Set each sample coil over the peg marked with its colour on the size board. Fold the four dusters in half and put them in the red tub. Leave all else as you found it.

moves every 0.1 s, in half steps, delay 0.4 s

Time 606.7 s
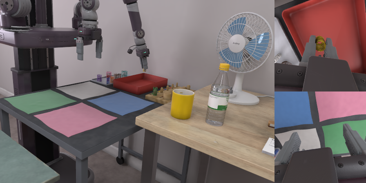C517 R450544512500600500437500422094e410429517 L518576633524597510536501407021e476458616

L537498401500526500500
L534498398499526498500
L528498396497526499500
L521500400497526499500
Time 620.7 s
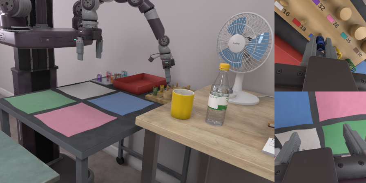C517 R450544512500600500437500422094e410430517 L551583587521598498493500400019e495471591

L496500497
L496502497
L496506497
L496508500
L497510499
L498510501
L498510501
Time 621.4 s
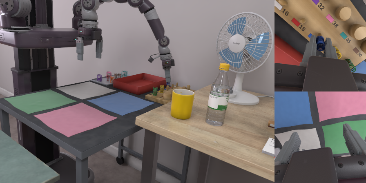C517 R450544512500600500437500422094e410430517 L551583587521598498493500400019e495472591

L497512499
L497512499
L497510499
L497510499
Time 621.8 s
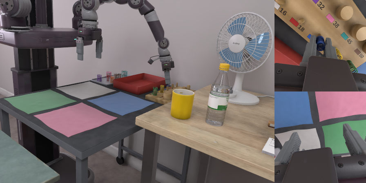C517 R450544512500600500437500422094e410430517 L551586587521598498493500400019e496474590

L497514499
L497514499
L497510499
L497506499
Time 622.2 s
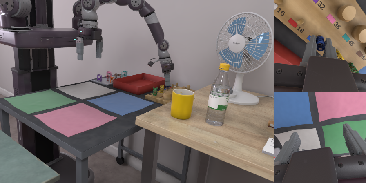C517 R450544512500600500437500422094e410430517 L551589587521598498493500400019e497476590

L497502499
hold
hold
L497502499500500500507
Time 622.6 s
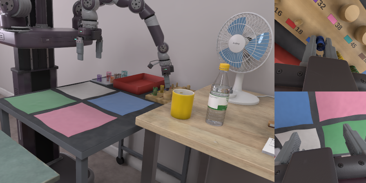C517 R450544512500600500437500422094e410430517 L551592586521598499493500400019e497479590

hold
hold
L498496501
L496490502
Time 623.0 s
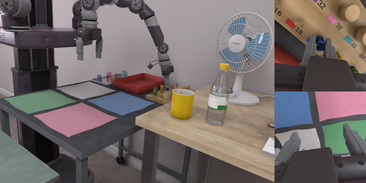C517 R450544512500600500437500422094e410430517 L551592586521598499493500400019e497480590

L497484499
L497476499
L497466499
L498458501
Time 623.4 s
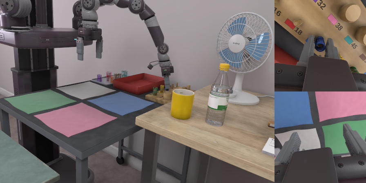C517 R450545512500600500437500422094e410430517 L551593587521598499493500400026e497480590

L496454500
L496464500
L497482499
hold
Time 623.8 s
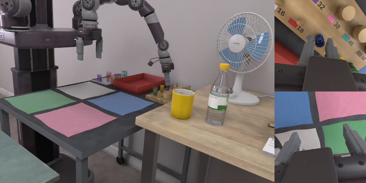C517 R450544512500600500437500422094e410430517 L551587586521598498493500400026e496476590

hold
hold
L491498513500496500500
L480496528500494500500
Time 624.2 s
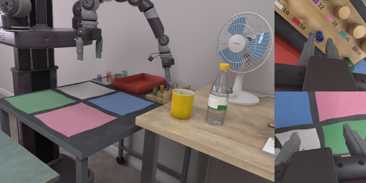C517 R450544512500600500437500422094e410430517 L550581586521598498493500400026e495470591

L471494544500490500500
L461494556499488498500
L448496566501484497500
L439496575502480499500
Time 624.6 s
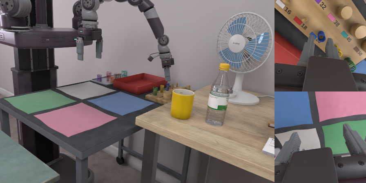C517 R450545512500600500437500422094e410430517 L550582589521598499495500400026e495470591

L433494576500480500500
L428494575500480500500
L423494570502478499500
Re502500499 L420494567502476499503e459484539
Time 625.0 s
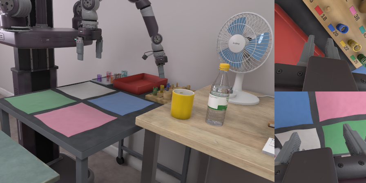C517 R450544512500600500437500422094e410430517 L540581601522598501505500400026e492465598

Re504500498 L415494563502478499500e444490535
Re504500500 L411494558500478500500e429494529
L408492553500476500500
L404492550500476500500
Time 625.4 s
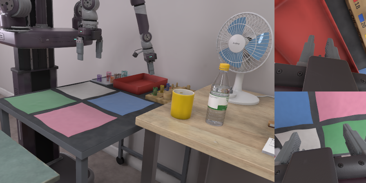C517 R450544512500600500437500422094e410430517 L525580617523597505521500402026e486460607

L401494543503476501500
L402494536503474501500
L405494525500476500500
L410496516500476500500
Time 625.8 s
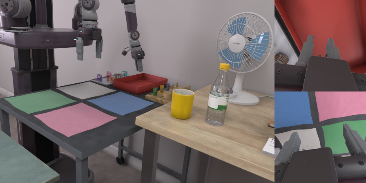C517 R450544512500600500437500422094e410430517 L506579628522597509538499407029e473457614

L406496509503474501500
L399494504503474501503
L399498495502474499500
Re502500499 L404502488502472499500e447502498
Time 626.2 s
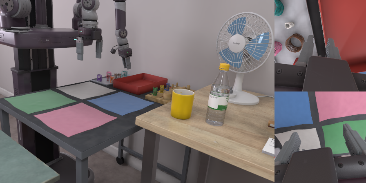C517 R450544512500600500437500422094e410430517 L485578635521597513554499416029e463454619

L424514487503478501500e471516510
L453532488501486502500e506536530
Re500502500 L479538493501492502500e520542530
Re502500499 L492532497e517536521
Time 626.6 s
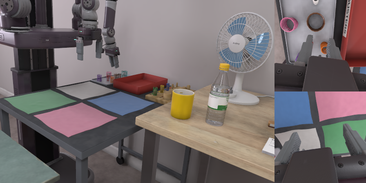C517 R450544512500600500437500422094e410430517 L465577635519597517569499428032e453452623

L496518497e512522514
L496506497e505508506
hold
hold
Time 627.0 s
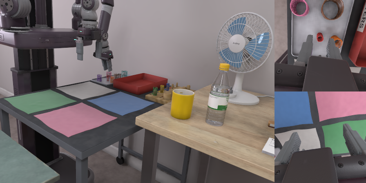C517 R450544512500600500437500422094e411429517 L456584633517597520576500435032e451458627

hold
hold
hold
L502500499
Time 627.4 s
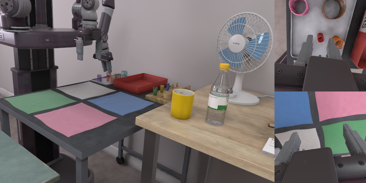C517 R450544512500600500437500422094e411429517 L456585633517596520576500435032e453461629

hold
hold
L497500499
L499508498500502500500
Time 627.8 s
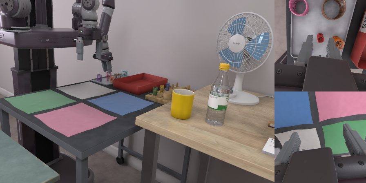C517 R450544512500600500437500422094e411429517 L456585633517597520576500435032e453461629

L498516496e511520512
Re502500499 L498524496e516530519
Re504500498 L499530498e518536522
Re504500498 L500528500e514534520
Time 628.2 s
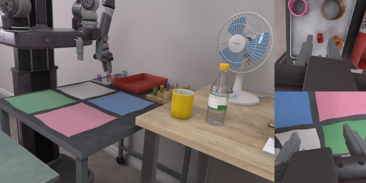C517 R450544512500600500437500422094e411429517 L456586633517596520576500435032e453461628

Re504500498 L498524501e510530515
L496518497
L498512496
L499506498
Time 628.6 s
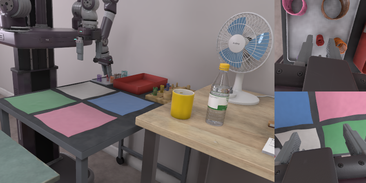C517 R450544512500600500437500422094e411429517 L456592632517597520575500434032e456468632

hold
hold
L498498501500500500497
hold
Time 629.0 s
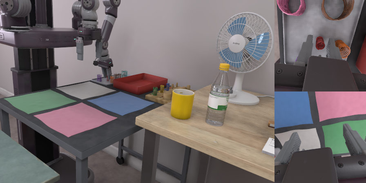C517 R450544512500600500437500422094e411429517 L456596632517597520575500434032e458473634

L499498498500500500497
hold
L497498499500500500497
hold
L499498498499500498497
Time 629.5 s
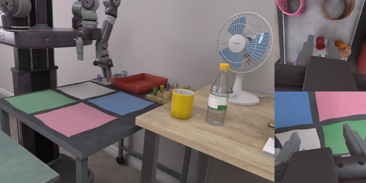C517 R450544512500600500437500422094e411429517 L456596632517597520575501434029e458473634

hold
L497500499500500500497
hold
L498498501500500500497
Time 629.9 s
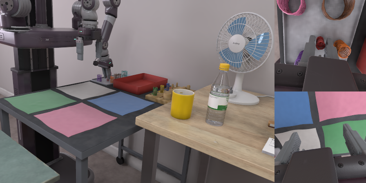C517 R450544512500600500437500422094e411429517 L456596632517597520576501434023e458473634

hold
L499498498500500500497
hold
hold
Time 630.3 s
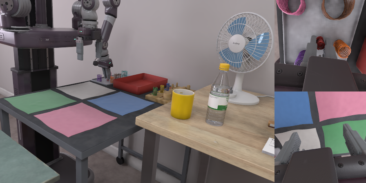C517 R450544512500600500437500422094e411429517 L456596632517597520575500434018e458473634

hold
hold
L497484499
L497468499
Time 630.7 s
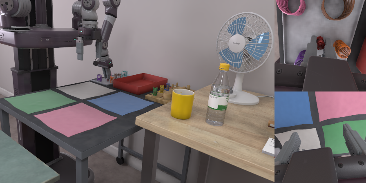C517 R450544512500600500437500422094e411429517 L456596632517597519575500434017e458473634

L497452499
L503438501502502499500
L521432507500506500500
L544432516500512500500
L566454520500518500500
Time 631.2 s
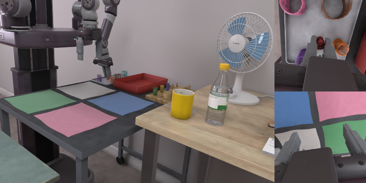C517 R450544512500600500437500422094e411429517 L456593632517597519575500434017e457470634

L584478520500522500500
L596492517500522500500
L597496509500522500500
L595498501499522498500
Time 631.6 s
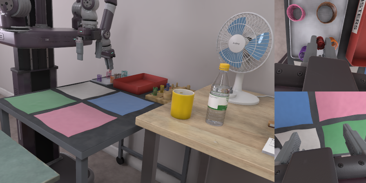C517 R450544512500600500437500422094e411429517 L461579634518596519572500431017e456454628

L596496494499522498500
L597496487499522498500
L595498484499522498500
L594498477499522498500
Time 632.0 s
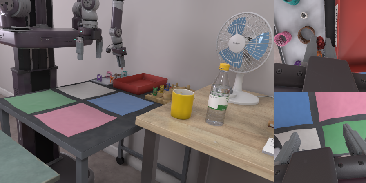C517 R450544513500600500437500422094e411429517 L481576638520597516560501420017e463451624

L592496469501522497500
Re500502500 L591496463501520497500e554510477
Re498502501 L590496457500520500500e571504482
L587498450500520500500e558510473
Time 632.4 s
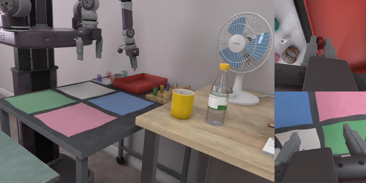C517 R450544512500600500437500422094e411429517 L502576636523597512546500411017e472453620

L585500446501518497500
L580498442501518497500
L576496437499518498500
L574496434499518498500
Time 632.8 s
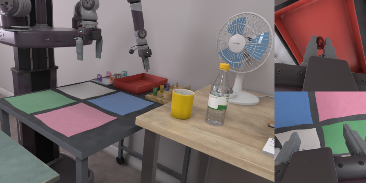C517 R450544512500600500437500422094e411429517 L522576629524597508531500405017e484455616

L570498434499518498500
L565500434499518498500
L558504437499516498500
L544512449499512498500
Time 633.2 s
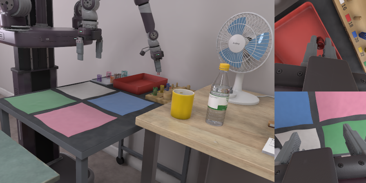C517 R450544512500600500437500422094e411429517 L540576617525597505518500402017e491460608

L528520463499508498500
L514522479
L502520495
L497510499
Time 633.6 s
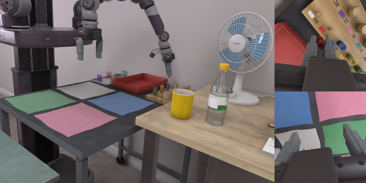C517 R450544512500600500437500422094e411429517 L555577603525597502505500400017e496467600

hold
hold
hold
hold
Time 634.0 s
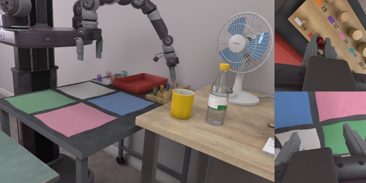C517 R450544512500600500437500422094e411429517 L560582598526597500502500400017e499473597

L496498500
hold
L496496500
hold
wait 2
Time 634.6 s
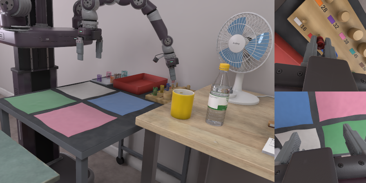C517 R450544512500600500437500422094e411429517 L560582598526597500502500400017e499474597

hold
L498500501
L498504501
L497506499
L497508499
L497510499
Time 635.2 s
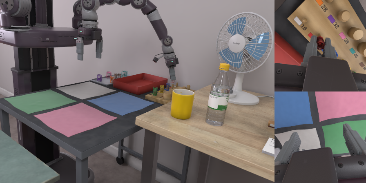C517 R450544512500600500437500422094e411429517 L559582598526597500502500400017e499473597

L497510499
L497510499
L496512500
L497512499
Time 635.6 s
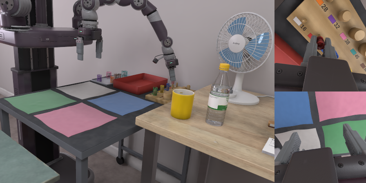C517 R450544512500600500437500422094e411429517 L559584598526597500502500400017e499475597

L497510499
L497510499
L497514499
L497516499
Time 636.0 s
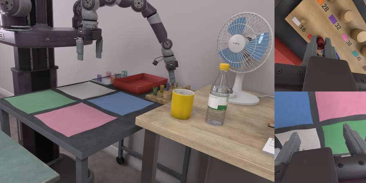C517 R450544512500600500437500422094e411429517 L559587598526596500502500400017e500477597

L497510499
L497504499
L497500499
hold
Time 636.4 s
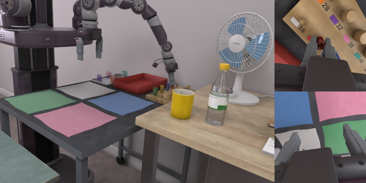C517 R450544512500600500437500422094e411429517 L559591598526596500502500400017e500480597

hold
L497500499500502500507
hold
L497500499500500500500
